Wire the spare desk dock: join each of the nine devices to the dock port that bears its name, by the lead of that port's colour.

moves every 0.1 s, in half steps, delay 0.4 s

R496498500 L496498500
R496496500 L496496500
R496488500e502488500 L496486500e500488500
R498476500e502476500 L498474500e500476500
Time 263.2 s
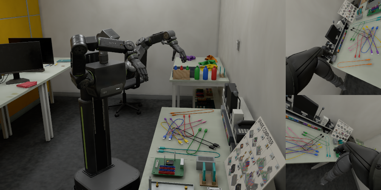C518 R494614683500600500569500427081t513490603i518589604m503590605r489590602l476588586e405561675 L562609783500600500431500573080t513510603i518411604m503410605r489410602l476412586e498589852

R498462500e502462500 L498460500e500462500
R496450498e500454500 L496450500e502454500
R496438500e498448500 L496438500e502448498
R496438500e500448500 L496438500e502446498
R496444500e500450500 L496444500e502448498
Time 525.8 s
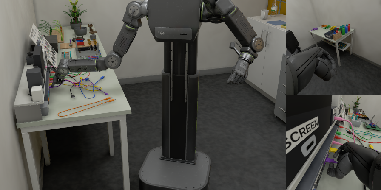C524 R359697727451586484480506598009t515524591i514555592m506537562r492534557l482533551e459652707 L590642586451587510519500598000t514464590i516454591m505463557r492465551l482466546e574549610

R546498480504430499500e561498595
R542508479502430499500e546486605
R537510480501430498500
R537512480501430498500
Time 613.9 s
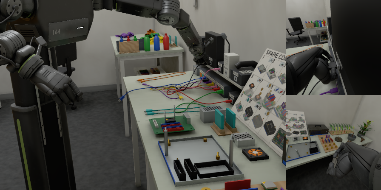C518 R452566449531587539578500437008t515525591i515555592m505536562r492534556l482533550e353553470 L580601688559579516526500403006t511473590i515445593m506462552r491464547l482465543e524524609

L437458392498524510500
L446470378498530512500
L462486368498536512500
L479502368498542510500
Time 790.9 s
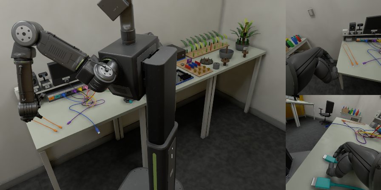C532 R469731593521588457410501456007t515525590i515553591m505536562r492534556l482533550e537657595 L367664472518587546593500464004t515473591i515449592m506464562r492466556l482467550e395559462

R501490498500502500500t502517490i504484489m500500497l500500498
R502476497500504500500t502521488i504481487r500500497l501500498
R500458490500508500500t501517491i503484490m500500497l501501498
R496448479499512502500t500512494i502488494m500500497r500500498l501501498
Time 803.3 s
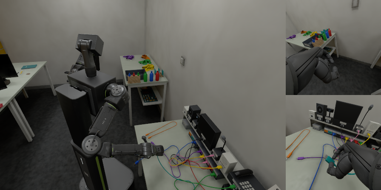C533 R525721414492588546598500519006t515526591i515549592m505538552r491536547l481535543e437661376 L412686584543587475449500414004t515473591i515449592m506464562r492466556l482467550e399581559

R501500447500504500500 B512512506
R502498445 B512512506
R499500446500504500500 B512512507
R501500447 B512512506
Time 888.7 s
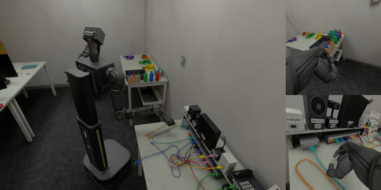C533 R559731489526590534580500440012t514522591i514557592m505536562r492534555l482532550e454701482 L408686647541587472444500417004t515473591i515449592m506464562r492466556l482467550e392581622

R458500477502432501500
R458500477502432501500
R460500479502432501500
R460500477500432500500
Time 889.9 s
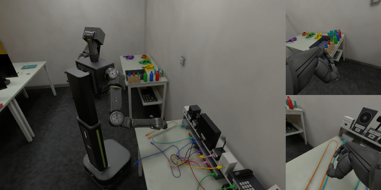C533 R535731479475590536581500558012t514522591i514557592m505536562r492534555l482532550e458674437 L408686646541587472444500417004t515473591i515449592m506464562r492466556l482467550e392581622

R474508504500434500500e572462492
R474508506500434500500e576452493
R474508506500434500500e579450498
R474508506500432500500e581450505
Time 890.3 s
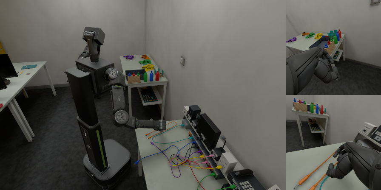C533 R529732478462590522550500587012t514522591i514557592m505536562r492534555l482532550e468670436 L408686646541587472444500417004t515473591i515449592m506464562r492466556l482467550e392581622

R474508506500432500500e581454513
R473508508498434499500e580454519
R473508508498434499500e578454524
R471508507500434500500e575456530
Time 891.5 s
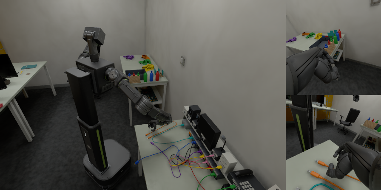C533 R516742480464590475444500583012t514522591i514557592m505536562r492534555l482532550e504652445 L408686647541587472444500417004t515473591i515449592m506464562r492466556l482467550e392581622

hold
hold
R495502478502502501500t500502499i500498499e501492496
R493506455506504502500t501508497i502492497m500500498r500500499l500501499e502488494
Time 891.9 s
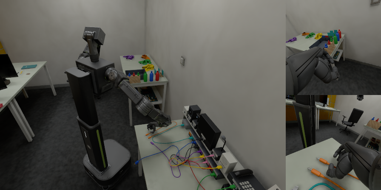C533 R516745479464590475443500582012t514522591i514557592m505536562r492534555l482532550e504654446 L408686646541587472444500417004t515473591i515449592m506464562r492466556l482467550e392581622

R492512436508506502500t500503499i500497499m499500500r499500500l500501500e494492490
R490516433508506502500t501508497i501493497m500500498r500500498l500501499
R492524450506504502500t500497502i499503502m500500501r500500501l500500501
R496528474e490530508
R502526492r500500501e498528516
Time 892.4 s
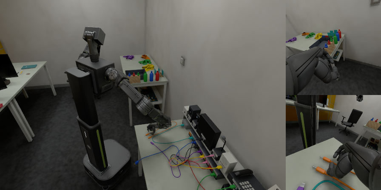C533 R515746472463590479445497583005t515527589i515552590m505536561r491534555l482533550e504652445 L408686646541587472444500417004t515473591i515449592m506464562r492466556l482467550e392581622

R507520498t500498500e506520518
R512512503e508514517
R513506507e509510515
R509502506t498499501
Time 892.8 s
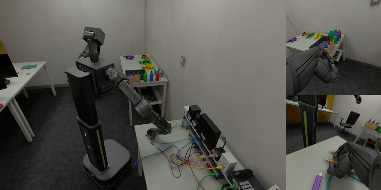C533 R514751467462590481446494584008t515525591i515554592m505536562r492534556l482533550e501657446 L408686646541587472444500417004t515473591i515449592m506464562r492466556l482467550e392581622

Rt497499501
Rt496499501
hold
Rt495498501
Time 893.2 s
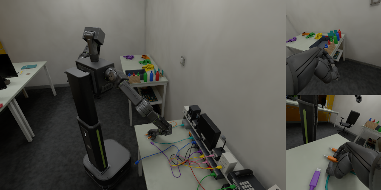C533 R517752468462590481446495584008t517525590i515554591m505536562r492534556l482533550e503659448 L408686646541587472444500417004t515473591i515449592m506464562r492466556l482467550e392581622

Rt496501501i500497500
R500504500t498504501i501495500
hold
Rt498503500i501495500
Ri500495500
Rt497502500i500495500
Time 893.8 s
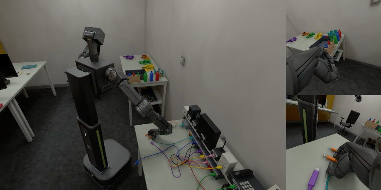C533 R517752468462590481446495584007t516525590i515553592m505536562r492534556l482533550e503658448 L408686647541587472444500417004t515473591i515449592m506464562r492466556l482467550e392581622

Rt498503499i501495498l500500499
Rt499514493i503486491m500500498r500500498l500500498
Rt501523485i505480483m500500497
Rt501525483i505478481r500500497l501500498
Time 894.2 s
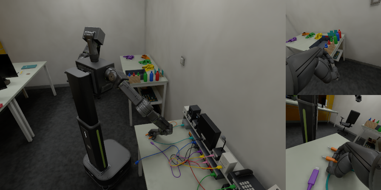C533 R517752468462590481446495584002t517527590i515548592m505536562r492534556l482533550e503659449 L408686647541587472444500417004t515473591i515449592m506464562r492466556l482467550e392581622

Rm500500497l501501498
Rt501525483r500500498
Ri505477481m500500497r500500498l500500498
Rt501525482r500500498l500500498
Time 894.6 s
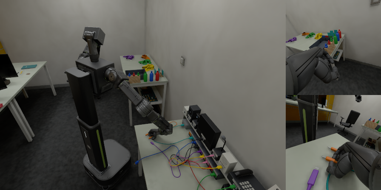C533 R517752468462590481446495584001t517528590i516547591m505537560r492534554l482533549e503659449 L408686646541587472444500417004t515473591i515449592m506464562r492466556l482467550e392581622

R496500501
R496488501t501526482i506476480m500500498r500500498l500500498
R496472499500502500500
R498448499500506500500t501525483i506477481m500500498r500501498l500501498
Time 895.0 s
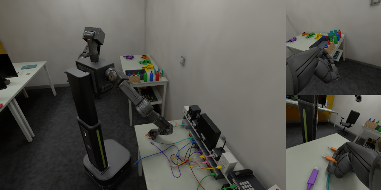C533 R517752468462590481446495584001t518528590i516547592m505537556r492534551l482534546e503659449 L408686646541587472444500417004t515473591i515449592m506464562r492466556l482467550e392581622

R498434499500514500500t500520486i505479485m500500498r500501498
R498438501498524499500t499516490i504483489m500500498l500501498
R497450505498532499500t499517489i504482488m500501498r500501499
R495462511499538502500t500521485i505480484e496454483
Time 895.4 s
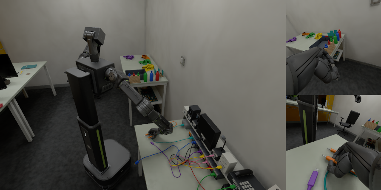C533 R517748468462591481447495585000t518529591i515547593m505537554r492534549l482534544e504653447 L408686646541587472444500417004t515473591i515449592m506464562r492466556l482467550e392581622

R495462511499544502500t501523483i506478482m500501500e427508438
R497458503498550501500t500521485i505480484r499501499e378542413
R502450494496554499500t501524483i506478481e360550418
R501446496496560499500t501526480i506476478l500500501e365546438
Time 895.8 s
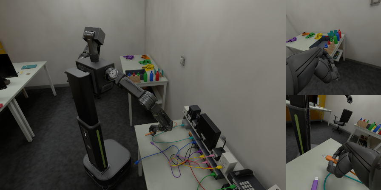C533 R517738469459590487462496593001t518529591i515547593m505537552r492535547l482535542e508639445 L408686646541587472444500417004t515473591i515449592m506464562r492466556l482467550e392581622

R499442502496566501500e367544455
R500442506496570501500e372538467
R500444506498570501500e379536479
R500450506499570502500e391534490
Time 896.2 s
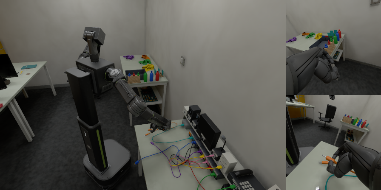C533 R517730470457590500494497600001t518529591i515547593m505538552r491536546l482535542e486646431 L408686646541587472444500417004t515473591i515449592m506464562r492466556l482467550e392581622

R503458505499570502500e392544503
R505466505500570500500e396558519
R509470506500570500500e399570532
R509474506502570501500e406576546
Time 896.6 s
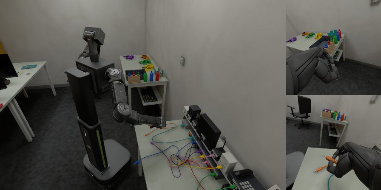C533 R518720472460590516536500593001t518529592i515547593m505538552r491536546l481535543e464652426 L408686647541587472444500417004t515473591i515449592m506464562r492466556l482467550e392581622

R511474507502570501500e415580558
R511474507500570500500e423574565
R511474507500570500500e434552555
R509474506500570500500e441532543
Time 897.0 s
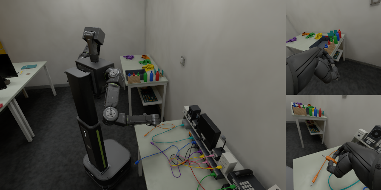C533 R520714473470590531572500569001t518529592i515547593m505538553r491536546l481535543e446663430 L408686646541587472444500417004t515473591i515449592m506464562r492466556l482467550e392581622

R508474508501570498500
R508474508501570498500
R510476509500570500500
R517482506502568501500e481538549
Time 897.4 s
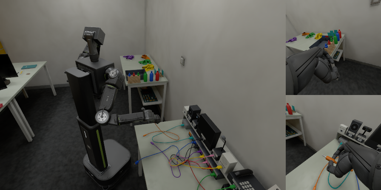C533 R523710475486590541595501532001t518529592i515547593m505538553r491536546l481535543e434674440 L408686647541587472444500417004t515473591i515449592m506464562r492466556l482467550e392581622

R526492505502568501500e499552560
R539508502500570500500e517552554
R550522498500570500500e535546540
R558532499498570499500e551538526
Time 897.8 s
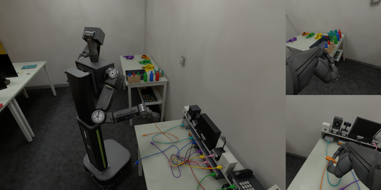C533 R525705477505590543599500489001t518529592i515547593m505538553r491536546l481535543e427679448 L408686646541587472444500417004t515473591i515449592m506464562r492466556l482467550e392581622

R561536497498570499500e563534518
R563536498498570499500e577530516
R563536498500570500500e587524514
R563534496499568498500e588534541
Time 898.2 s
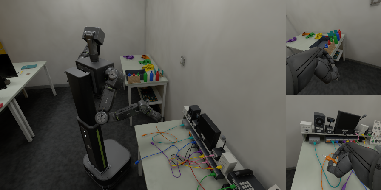C533 R535709477524590536583501444001t518529592i515547593m505538553r491536546l481535543e432688456 L408686647541587472444500417004t515473591i515449592m506464562r492466556l482467550e392581622

R568536493499564498500e578562621
R583546490498552499500e585560642
R600560491499538502500
R615568486499524504500
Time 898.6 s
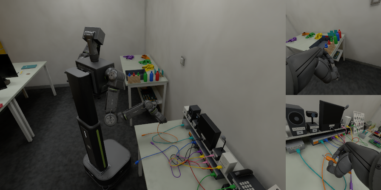C533 R546715476536590525556500417001t518529592i515547593m505538553r491536546l481535543e447693460 L408686647541587472444500417004t515473591i515449592m506464562r492466556l482467550e392581622

R621568478499514502500
R620568475499510502500
R611568479499508502500
R588564488499508502500
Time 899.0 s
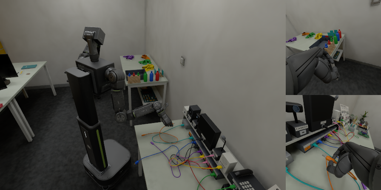C533 R566726474541590514531500405001t518529592i515547593m505538553r491536546l481535543e463700480 L408686647541587472444500417004t515473591i515449592m506464562r492466556l482467550e392581622

R562560493500506500500
R538552497500506500500
R523544500500506500500
R512528501
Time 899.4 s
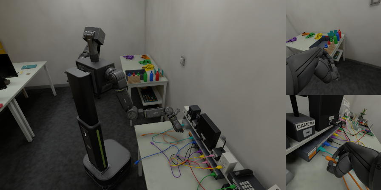C533 R585739471540591511526500403001t518529592i515547593m505538553r491536546l481535543e483696485 L408686646541587472444500417004t515473591i515449592m506464562r492466556l482467550e392581622

R504516501
Rt501525481i506477480
Rt500521486i505480485m500500499r500501500l500501499
Rt499516490i503484489m500501499r500501499
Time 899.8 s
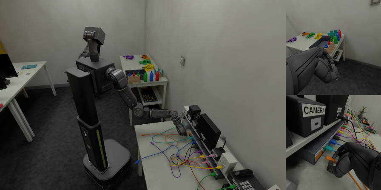C533 R590746471541591510522500403001t518529592i515547593m505538553r491536546l481535543e491692488 L408686646541587472444500417004t515473591i515449592m506464562r492466556l482467550e392581622

Rt499514492i503486491
hold
Rm500499501r500500501l501499501
hold
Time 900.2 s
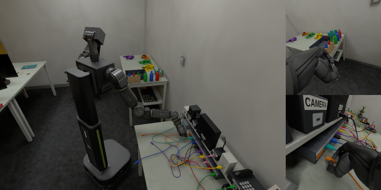C533 R590746471541591510522500403001t518529592i516547593m505538552r491537546l481536542e492692488 L408686646541587472444500417004t515473591i515449592m506464562r492466556l482467550e392581622

hold
R501498498501500498500
R502496499501500496500
R504496499
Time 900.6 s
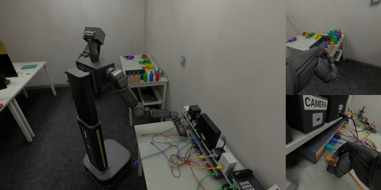C533 R590746471541591510522500403001t518528592i515546593m505538552r491537547l482535543e492692488 L408686646541587472444500417004t515473591i515449592m506464562r492466556l482467550e392581622

R504496501
R504498501
R502498501
R504498501
R504498501
